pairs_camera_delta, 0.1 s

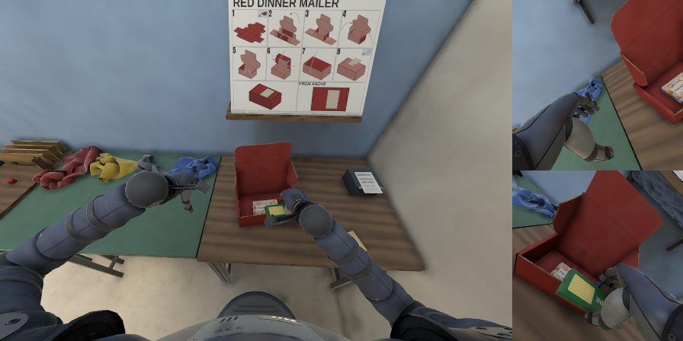R 106 138 616, -2 55 84, -13 -83 54, 45, tips 14 15 124, 21 74 125, 4 75 127, -13 73 121, -28 71 109. L -207 87 557, 0 66 75, 5 75 -66, 73, tips 15 -3 125, 21 -91 126, 4 -90 125, -12 -91 122, -28 -91 109. Base. Head 1 49. Camera 1544, 0 -66 -75

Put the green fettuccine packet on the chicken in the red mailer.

R: position x=-44 y=-9 z=+9 rotation rx=-0.1 ry=-0.2 rz=+0.0 grip=-15 thumb thumb_x=-1 thumb_y=+17 thumb_z=-3 index index_x=+0 index_y=-4 index_z=-1 middle middle_x=+1 middle_y=-13 middle_z=-4 ring ring_x=+0 ring_y=+0 ring_z=+0 little little_x=+0 little_y=+0 little_z=+0 | L: position x=+0 y=+0 z=+0 grip=-1 thumb thumb_x=+0 thumb_y=+0 thumb_z=+0 ring ring_x=+0 ring_y=+0 ring_z=+0 little little_x=+0 little_y=-1 little_z=-1 | base forward=+0 left=+0 turn_left=+0.0 | head pan=-0.2 tilt=+0.0
